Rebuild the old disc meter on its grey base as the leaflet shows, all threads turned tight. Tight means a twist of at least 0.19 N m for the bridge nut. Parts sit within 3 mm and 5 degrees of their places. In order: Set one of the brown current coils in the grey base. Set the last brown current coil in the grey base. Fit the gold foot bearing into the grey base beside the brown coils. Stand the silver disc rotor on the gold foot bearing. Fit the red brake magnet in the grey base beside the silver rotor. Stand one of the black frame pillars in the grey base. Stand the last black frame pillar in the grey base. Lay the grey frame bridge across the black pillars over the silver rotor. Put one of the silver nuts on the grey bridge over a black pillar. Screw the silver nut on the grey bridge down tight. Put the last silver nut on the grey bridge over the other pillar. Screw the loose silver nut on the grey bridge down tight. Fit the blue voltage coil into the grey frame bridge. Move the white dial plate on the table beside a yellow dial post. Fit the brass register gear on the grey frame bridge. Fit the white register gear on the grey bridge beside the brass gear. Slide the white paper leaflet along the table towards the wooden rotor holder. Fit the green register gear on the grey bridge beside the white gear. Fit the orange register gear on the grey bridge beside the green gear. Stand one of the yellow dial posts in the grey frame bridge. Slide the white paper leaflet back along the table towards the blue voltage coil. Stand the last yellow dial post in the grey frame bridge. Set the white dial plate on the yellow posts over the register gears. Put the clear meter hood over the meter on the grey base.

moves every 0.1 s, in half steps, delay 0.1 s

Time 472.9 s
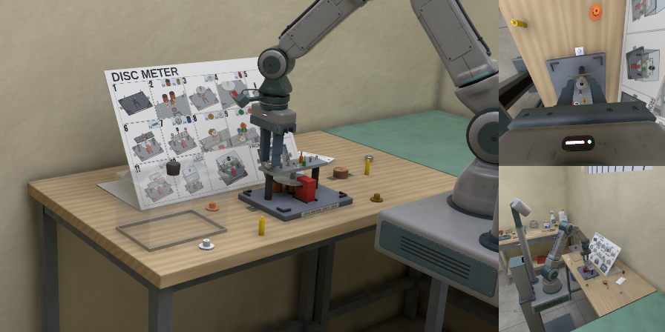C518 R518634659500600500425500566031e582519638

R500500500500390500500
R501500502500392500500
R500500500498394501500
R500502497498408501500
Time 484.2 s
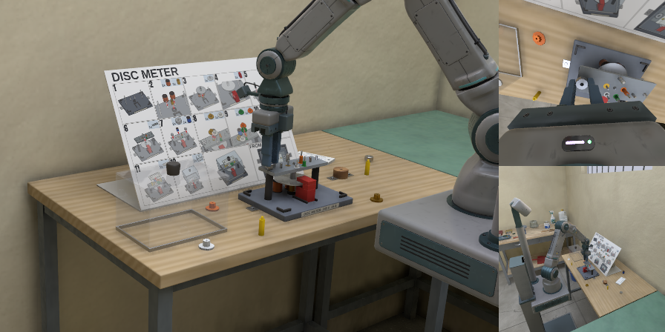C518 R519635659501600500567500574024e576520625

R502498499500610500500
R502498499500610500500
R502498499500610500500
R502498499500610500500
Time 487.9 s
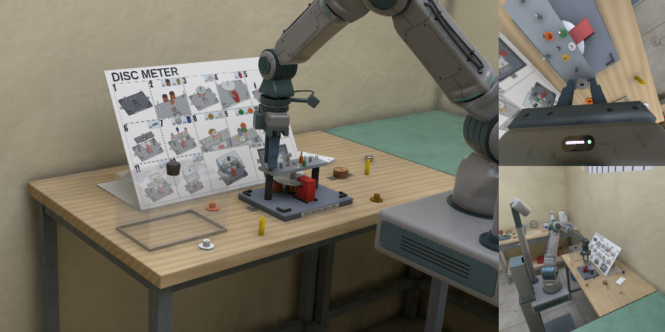C518 R519636658499600500537500407030e568526607

R500500500499404498500
R500500500500412500500
R500500500500428500500
R502500499500452500500
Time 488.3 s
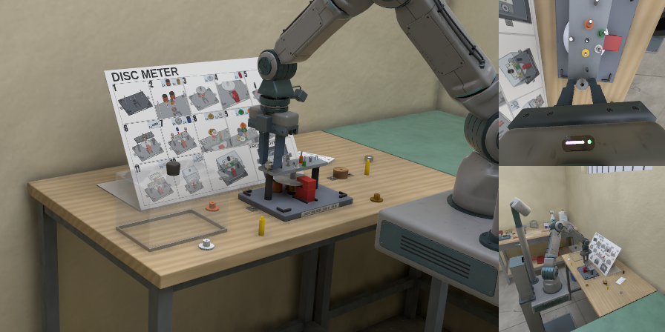C518 R518636658499600500585500448030e571523613

hold
hold
R500498500500500500470
hold
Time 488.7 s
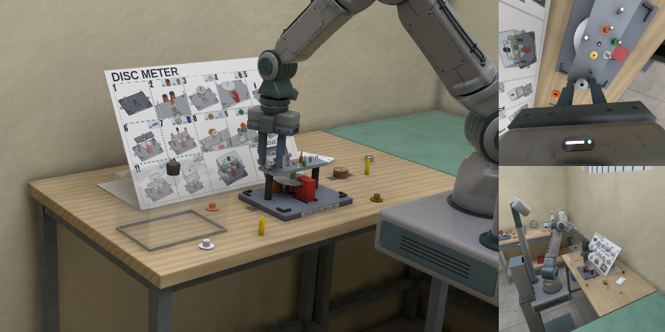C518 R519636658500600499592500461030e571523614

hold
hold
hold
R501500502500516500500
R501500502500540500500
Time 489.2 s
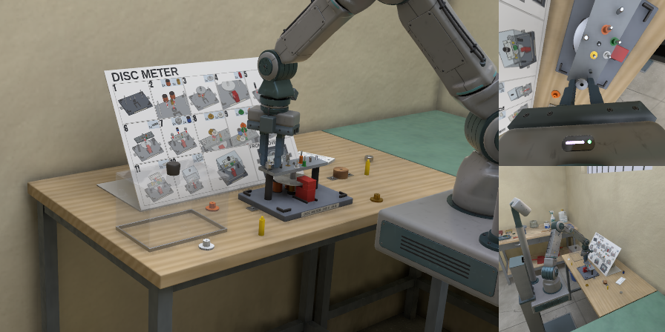C518 R519636658500600499591500458023e571523614

R501498502500558500500
R501498502500562500500
R501498502500562500500
R501498502500562500500
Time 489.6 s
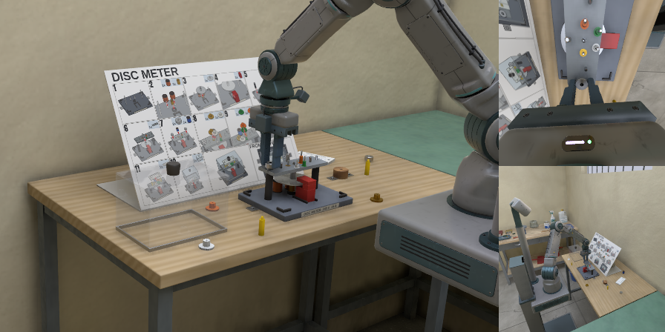C518 R519636658499600499566500425023e569524610

R501498502500564500500e488514473
R501498502500562500500
R501498502500556500500
R501498502500544500500
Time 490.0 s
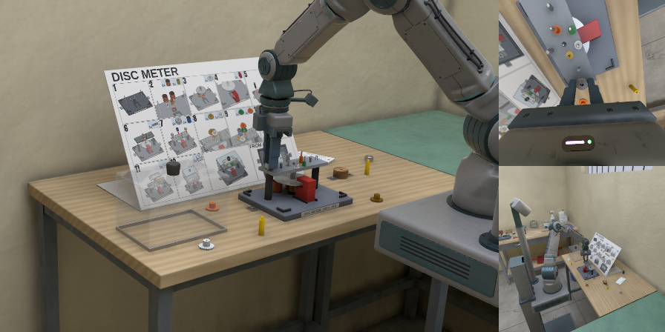C518 R519636658499600500528500404023e567527605

R501498502500538500500
R500498503500534500500
R500498503500526500500
R498498501501514502500
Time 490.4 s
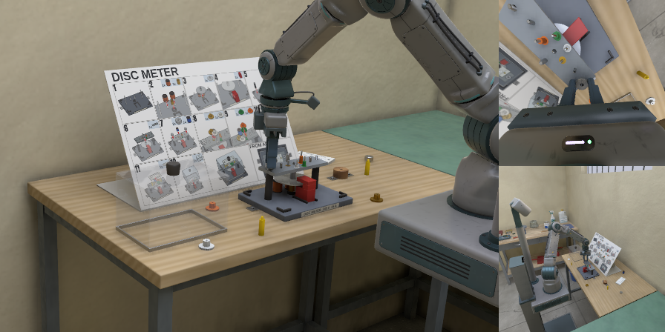C518 R519636658500600499506499400024e566528603

hold
hold
R500498503502502499510
R500498503502502499508
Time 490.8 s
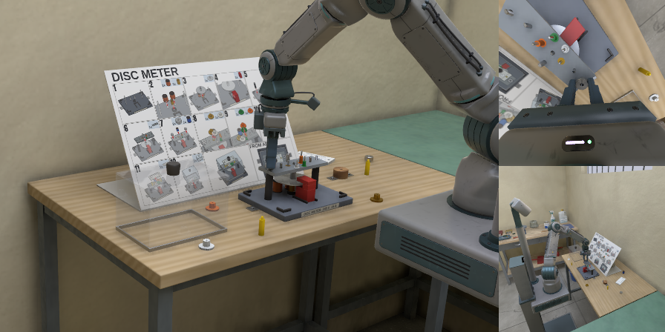C518 R519636658499600500503500400034e566528603

hold
hold
R502498499
R502484499
R501468502500498500500
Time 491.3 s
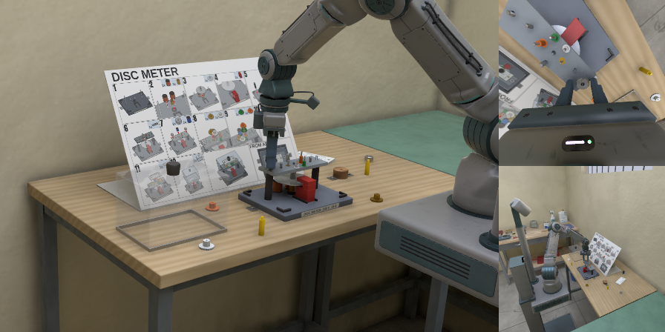C518 R519636659500600500503500400032e566528603

R506448508500496500500
R515438518500490500500
R528440539500480500500
R544452559500468500500
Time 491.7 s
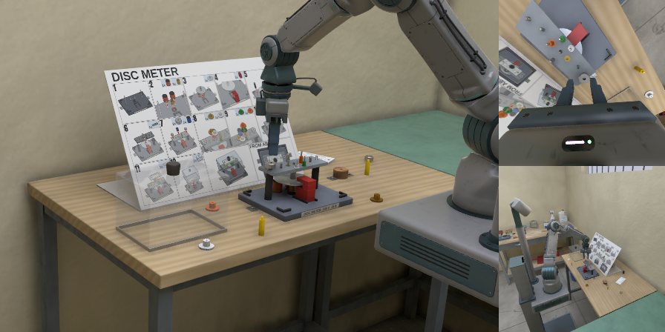C518 R521625661499600500508501400032e572522605

R557468578500454500500
R565482587500440500500
R567494590500432500500
R568500591502430499500e516492562
